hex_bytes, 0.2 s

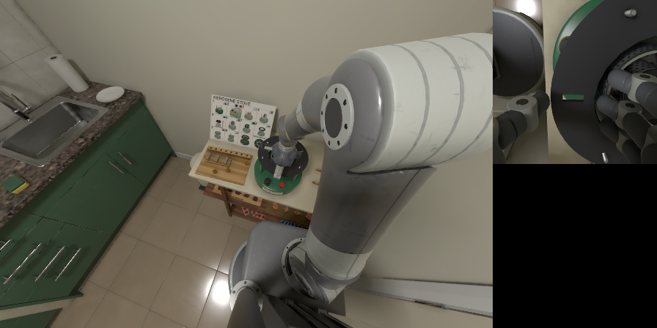R 155 664 403, 2 100 5, 32 -5 95, 51, tips 0 -40 175, 30 42 178, 0 35 178, -30 42 178. Base. Camera 1709, 0 84 54, 100 0 0

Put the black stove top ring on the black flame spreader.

7F2804723800800800A4F8007F08018007DA8018008348018007DB801800800800
